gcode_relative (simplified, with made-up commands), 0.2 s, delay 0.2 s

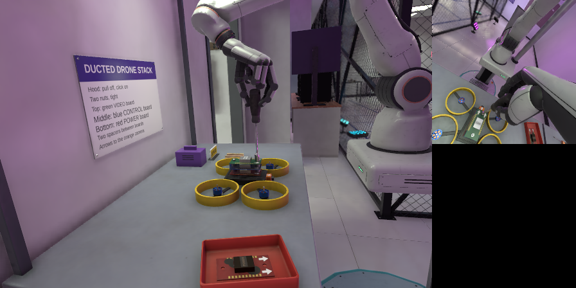R 492 70 1141, 1 -1 -100, -100 6 -1, 23, tips 21 44 176, 33 88 178, 9 89 178, -14 60 80, -31 60 72. Base. Camera 383 887 1215, 28 -93 -25, -96 -27 -8

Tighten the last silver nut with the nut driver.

G91 G1 X-0.3 Y-0.5 Z0.1 A0.2 B0.2 C-5.3 S8.3
M100 (thumb) -1.9 -11.2 3.8
M100 (index) 1.1 6.3 2.2
M100 (middle) 0.7 5.3 2.4
